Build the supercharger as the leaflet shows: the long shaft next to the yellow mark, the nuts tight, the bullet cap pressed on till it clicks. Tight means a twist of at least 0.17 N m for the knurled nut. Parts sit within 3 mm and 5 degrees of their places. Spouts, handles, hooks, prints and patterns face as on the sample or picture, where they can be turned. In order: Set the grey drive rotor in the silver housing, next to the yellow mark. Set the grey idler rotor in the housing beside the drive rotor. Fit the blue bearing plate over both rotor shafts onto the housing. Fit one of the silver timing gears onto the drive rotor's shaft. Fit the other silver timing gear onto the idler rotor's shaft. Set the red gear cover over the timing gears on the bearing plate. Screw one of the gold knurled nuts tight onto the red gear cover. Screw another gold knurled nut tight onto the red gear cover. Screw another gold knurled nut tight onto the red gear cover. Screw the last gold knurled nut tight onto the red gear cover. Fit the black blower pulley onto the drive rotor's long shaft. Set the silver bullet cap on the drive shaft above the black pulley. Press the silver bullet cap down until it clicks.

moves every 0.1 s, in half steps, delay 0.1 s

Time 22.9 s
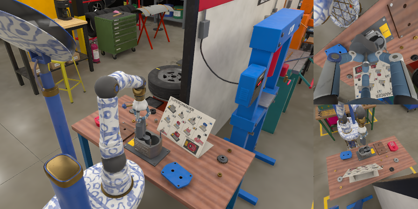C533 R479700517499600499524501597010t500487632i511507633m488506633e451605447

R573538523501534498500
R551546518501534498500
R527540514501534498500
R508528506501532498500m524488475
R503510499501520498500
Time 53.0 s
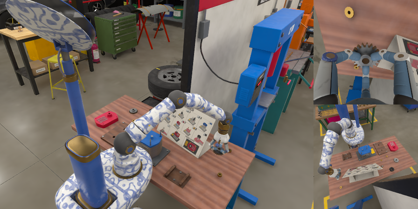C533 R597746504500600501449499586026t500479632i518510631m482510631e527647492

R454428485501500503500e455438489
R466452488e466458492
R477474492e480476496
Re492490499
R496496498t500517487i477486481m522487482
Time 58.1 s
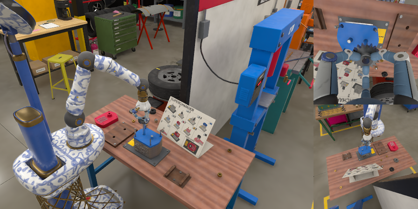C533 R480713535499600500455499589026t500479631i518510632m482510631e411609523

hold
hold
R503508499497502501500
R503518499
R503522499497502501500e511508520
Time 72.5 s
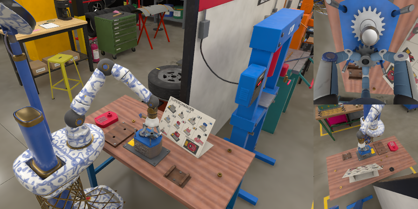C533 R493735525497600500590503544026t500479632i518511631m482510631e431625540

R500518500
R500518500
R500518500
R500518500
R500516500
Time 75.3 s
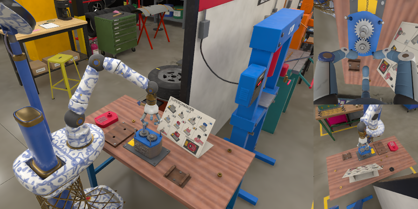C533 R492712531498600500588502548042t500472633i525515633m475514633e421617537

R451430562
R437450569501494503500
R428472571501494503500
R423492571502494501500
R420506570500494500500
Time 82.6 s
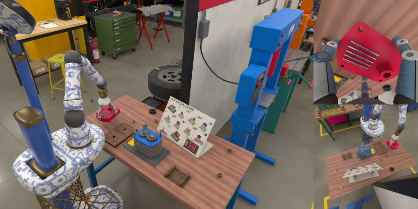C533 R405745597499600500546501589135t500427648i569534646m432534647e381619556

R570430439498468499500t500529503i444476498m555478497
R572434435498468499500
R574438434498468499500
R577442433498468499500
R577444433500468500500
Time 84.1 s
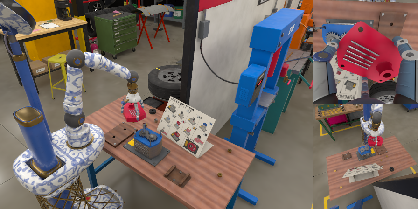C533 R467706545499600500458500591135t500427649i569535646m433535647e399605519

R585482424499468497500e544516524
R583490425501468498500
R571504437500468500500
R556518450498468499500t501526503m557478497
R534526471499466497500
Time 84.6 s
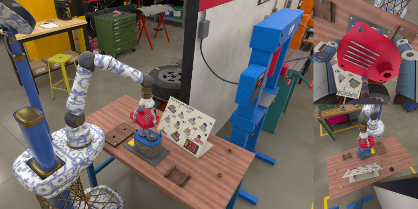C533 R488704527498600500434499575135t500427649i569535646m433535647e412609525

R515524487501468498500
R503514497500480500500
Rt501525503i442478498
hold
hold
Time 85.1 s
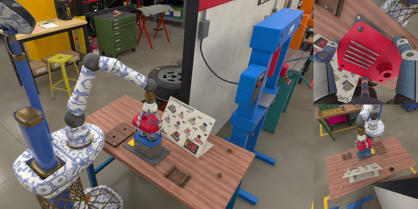C533 R491709525499600499421500561135t500427648i569535646m433535647e418612525

hold
hold
Rm558479496
R498498499
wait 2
Rt501524502
hold
R499502502
R501512503
R500524504502500501500t501523503i441479497
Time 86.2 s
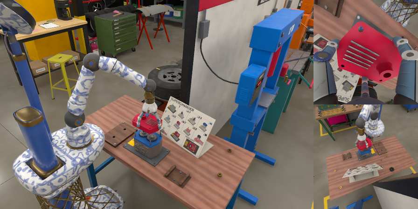C533 R491710525499600499421500562135t500427648i569535646m433535647e418612525

R502534505
R502538505
R501536503501500498500
R499532502
R500524500
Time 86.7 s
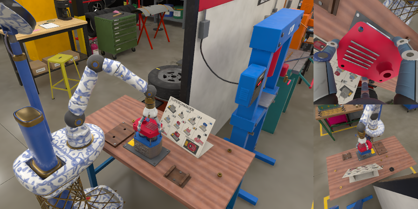C533 R491719526500600500421500562135t500427648i569535646m433535647e421614528

R500514500
hold
hold
Rt501522503m559480496
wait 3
R498500499
R498504499
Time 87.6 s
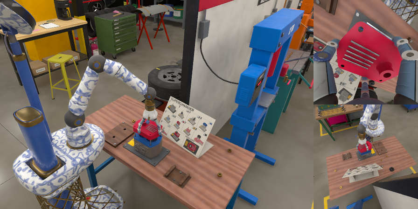C533 R491722526500600500421500562135t500427648i569535646m433535647e423615528

R500506500t501522503i440480497
R500504500t501521503
R500502500t501521503
Rt501521503
Rt501521503m559481496
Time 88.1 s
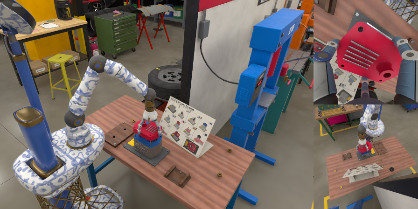C533 R491724526500600500421500562135t500427648i569535646m433535647e424616529

Rt501521503
Rt501521503
R500502500t501521503
R500510500t501521503
R500516500t501521503
R498520499t501520503m560481496
R498524499t501520503
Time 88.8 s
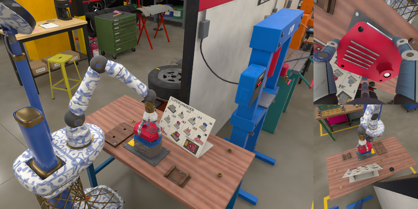C533 R492726526500600500421500562135t500427648i569535646m433535647e425616529

R500524500t501520503
R500522500t502520503i439481497e512512512
R500520500t502520503
R500518500t502520503
R498512499t502520503
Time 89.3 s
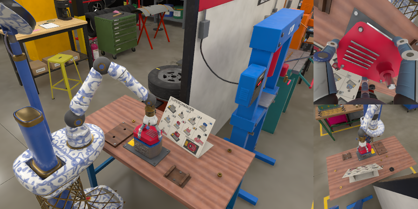C533 R492733526500600500421500562135t500427648i569535646m433535647e428619531

R498506499t502520503
Rt502519503
R500498500t502519503
Rt502519503
Rt502519503
R500500500t501510502i470487504m530487503
Rt500501500i500500501m500500501
R500498500t500499500i501501500m499501500
Rt500499500i501501500m499501500
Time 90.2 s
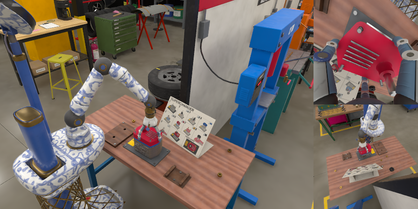C533 R491735526500600500421500562138t500425648i571535646m431535646e430620532

Rt500498501i500501501m500501501
Rt500498501i501501501m499501501
Rt500491497i505506498m495506498
Rt500489495i507509495m492509495
Ri504507496m495507496
Rt500495497i501503498
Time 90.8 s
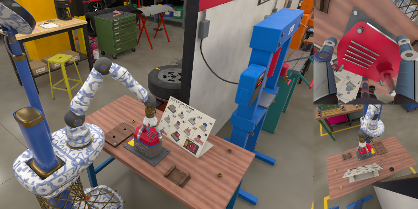C533 R491735526500600500421500562142t500417646i576541645m426541645e429620532

hold
Rt500499499
hold
R500488500
R500472500t500501501m501500500
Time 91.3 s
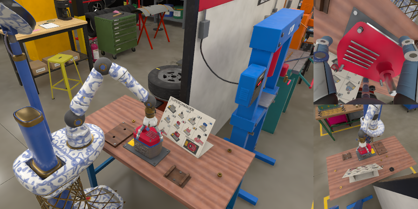C533 R491735526500600500421500562142t500411643i577544643m423544643e429620532

R492450503500502500500t500507504i495498503m505497503
R478428510500504500500t500512504i490495504m510494504
R467424527500506500500t500511503
R465434546499508502500t500507501i492495502m508496502
R472458571501510503500i491494501m509495501
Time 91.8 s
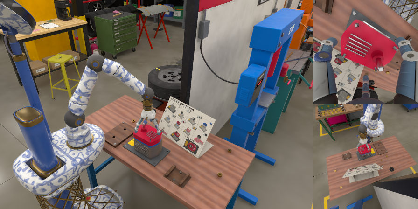C533 R487721529501600500423500564142t500422647i569540646m431540646e419613528

R479478593501510503500t500502500i490494500m511494500
R484498607500508500500t500504500i490494500m510494500
R489518611500508500500t500509500i491495500m510494500e501518553
R496532609502508501500t500509500i490495500m510494500e510528561
R500542605502508501500t500509500i490495500m510494500e514536563
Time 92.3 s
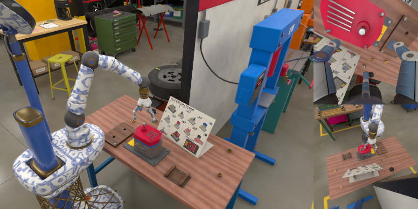C533 R482717552500600500428500570117t500429647i556532647m444532647e414613535

R500552600502508501500t500508500i490495500m510494500
R499558598503508499500t500508500i490494500m510494500
R501566592503508499500t500508500i490494500m510494500
R502574586503508499500t500509500i490494500m510494500
R499582578501508498500t500509500i490494500m510494500
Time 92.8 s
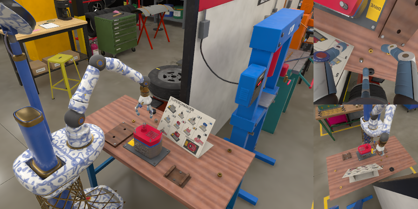C533 R481731579499600500434500575086t500442647i541524647m459523647e418625552

R498590569501508498500t500509500i490494500m511494500
R498594554503508499500t500509500i489493500m511494500e520566550
R499594539503508499500t500512500i495497500m505497500
R499576523502508501500t500512500i495497500m505497500
R500552509502508501500t500513500
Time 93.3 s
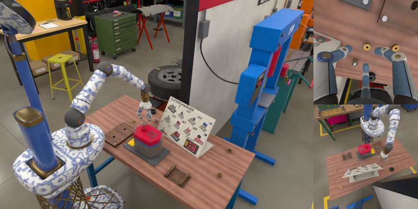C533 R480754595499600500440500580054t500457647i527516647m473515647e423642566

R502528501503506499500t500502499i497498499m503498499
R500512500t500510497i486492495m513492495
Rt500504500i499500500m500500499
Rt500507499i495497498m505497498
Rt500512496i489494494m511494495
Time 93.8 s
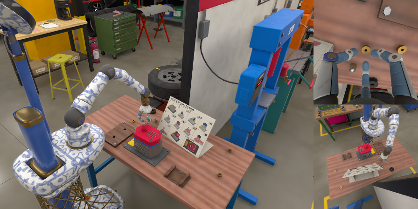C533 R480762596499600501443499582031t500471645i518511645m482510644e425646568

Rt500501500i504502501m496503502
R501502498
R499510497t500494503
R499522497
R498530499
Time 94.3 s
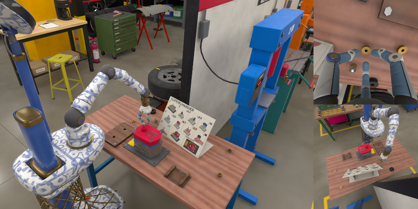C533 R480763596499600501443499582036t500473646i522513646m478513646e426647568

R498534499
R499530497
R501520498
R500510500
hold
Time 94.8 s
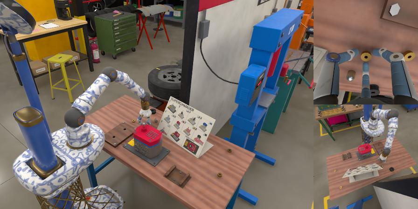C533 R480770596499600501443499582039t500472647i524514646m476514647e428651569

hold
Rt500503500i498499500m503498500
Rt500509500i493496500m507495500
Rt500512500i490494500m510494500
Rt500511500i490494500m510494500
Rt500503499i497498499m504498499
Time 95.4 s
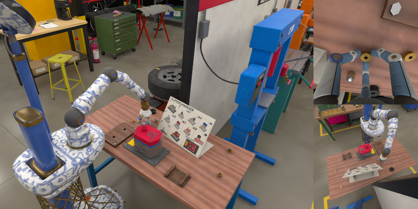C533 R480771596499600501443499582026t500480647i519511647m481511647e428651569

Rt500504497i494496496m507496496
R500500500497500501500t500508495i490494493m511494493
R500500500
Ri490495495
hold
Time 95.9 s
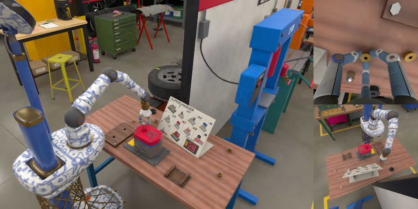C533 R480771596499600500443500582021t500482646i517509646m484509646e428652569

Rm510494495
hold
Rt500508496i490495495m511494494
R501496498
R501482498500502500500
R505462493
R517436481500502500500e490462483
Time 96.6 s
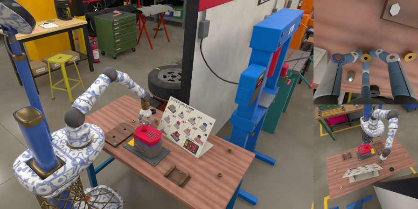C533 R480769596499600500444500583021t500482646i517509646m484509646e427651569

R529418464500502500500e494454473
R538414449500504500500e501452463
R544420438e507456459
R545426430499504502500
R544430428
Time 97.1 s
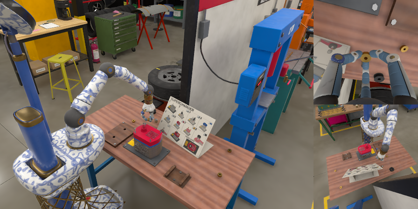C533 R488750586499600500445499584021t500482646i517509646m484509646e427639561

R542432422500502500500
R540436417498502499500
R536440413498504499500
R535444410
R532448407499504502500e509480460
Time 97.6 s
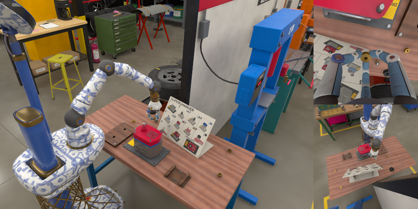C533 R499732565499600500448500585021t500482646i517509646m484509646e430630549

R529452403m510493494e508482462
R523456401e507482459
R517462401498504499500e507482459
R512478412e508488466
R506492431500504500500
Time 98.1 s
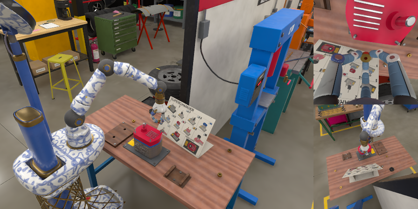C533 R506720540499600500450500587021t500482646i516509645m484509646e432625538

R502508455
R500514476
R500510491497502501500
hold
hold
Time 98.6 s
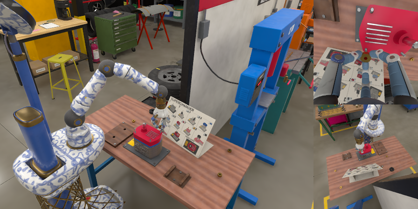C533 R507721529499600500452500588021t500482646i516509645m484509646e434624534

hold
R501502503501500498500
R501508503
R499510502
R500512500
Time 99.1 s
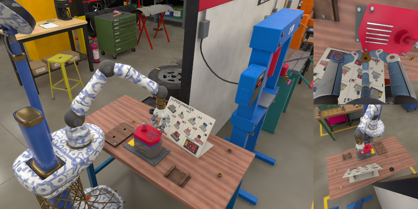C533 R507722529499600500452500588021t500482646i516509645m484509646e434624534

R500512500
R499512502501500498500
R499510502
R499510502
R502510501
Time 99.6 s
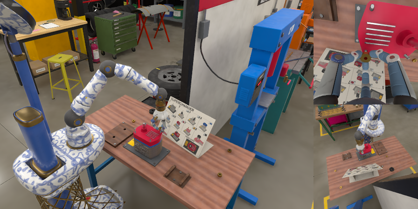C533 R507726530500600500452500588021t500482646i516509645m484509646e435625534

R502510501
R500510500
R498512499
R500512500
R500512500
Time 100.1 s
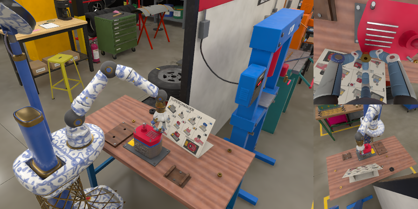C533 R507729530500600500452500588021t500482646i516509645m484509646e436626535

hold
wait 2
R500498500t500507497i492495496m509495496
R502496501t500503499i497498499m504498499
R511496500502500501500t500499500i501500500m499500500
R519498502t500499500i501501500m499500500
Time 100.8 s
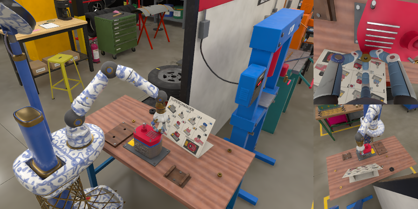C533 R507730530500600500452500588023t500481646i518510646m484509646e437627535

R523498512t500498500i500500499m498501500
R524500521t500497500i497499498m497502500
R528500521t500495500i496499498m495503500
R531500514t500493500i498500498m494504500
R530502500500500500500t500493500i500499498
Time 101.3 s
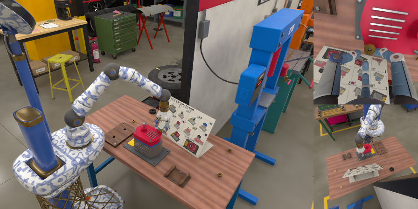C533 R513729534499600501452499588034t500477646i524516647m480511646e440630536

R529500489m496503501
R522500479i502497500
R515500471t500499501i502496500e511508494
R501500468i502495500
R488502467i505496501
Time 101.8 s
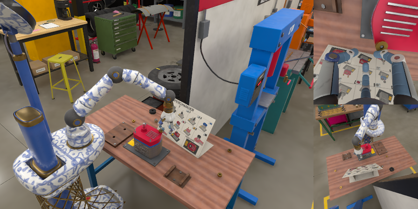C533 R519729530499600501453499588040t500471646i519518645m475514647e444634535

R477502473i509498502
R470504485i512499504
R470504500i513501504
R469502511i512504504
R476500520i509504503
